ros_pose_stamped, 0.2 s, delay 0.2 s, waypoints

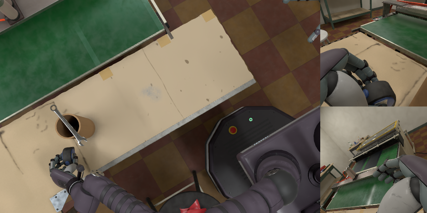R 484 -63 475, 3 95 -31, 100 -4 0, 114, tips 15 -24 137, 21 109 141, 4 109 141, -13 110 136, -28 111 118. L 507 785 98, 51 -27 -82, -45 -89 1, 26, tips 15 -20 139, 20 -62 140, 4 -61 140, -12 -60 136, -28 -58 121. Camera 396 454 1420, 7 -5 -100, -50 -86 1
right_pose: {position: {x: 0.4837, y: -0.0635, z: 0.4751}, orientation: {x: -0.583, y: -0.562, z: -0.422, w: 0.408}}
right_gripper: {position: 0.1142}
right_thumb: {thumb_x: 0.0151, thumb_y: -0.0244, thumb_z: 0.1374}
right_index: {index_x: 0.0211, index_y: 0.1092, index_z: 0.1406}
right_middle: {middle_x: 0.0039, middle_y: 0.1095, middle_z: 0.1405}
right_ring: {ring_x: -0.0126, ring_y: 0.1100, ring_z: 0.1359}
right_little: {little_x: -0.0281, little_y: 0.1111, little_z: 0.1181}
left_pose: {position: {x: 0.5072, y: 0.7853, z: 0.0976}, orientation: {x: 0.928, y: -0.221, z: 0.291, w: 0.076}}
left_gripper: {position: 0.0262}
left_thumb: {thumb_x: 0.0153, thumb_y: -0.0200, thumb_z: 0.1394}
left_index: {index_x: 0.0204, index_y: -0.0615, index_z: 0.1402}
left_middle: {middle_x: 0.0041, middle_y: -0.0609, middle_z: 0.1403}
left_ring: {ring_x: -0.0123, ring_y: -0.0599, ring_z: 0.1361}
left_little: {little_x: -0.0279, little_y: -0.0581, little_z: 0.1208}

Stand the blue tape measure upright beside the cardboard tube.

right_pose: {position: {x: 0.4838, y: -0.0635, z: 0.4751}, orientation: {x: -0.582, y: -0.562, z: -0.422, w: 0.408}}
left_pose: {position: {x: 0.5660, y: 0.8236, z: 0.0637}, orientation: {x: 0.922, y: -0.243, z: 0.290, w: 0.077}}
left_gripper: {position: 0.0117}
left_thumb: {thumb_x: 0.0156, thumb_y: -0.0460, thumb_z: 0.1324}
left_index: {index_x: 0.0197, index_y: -0.0479, index_z: 0.1352}
left_middle: {middle_x: 0.0046, middle_y: -0.0524, middle_z: 0.1371}
left_ring: {ring_x: -0.0123, ring_y: -0.0554, ring_z: 0.1346}
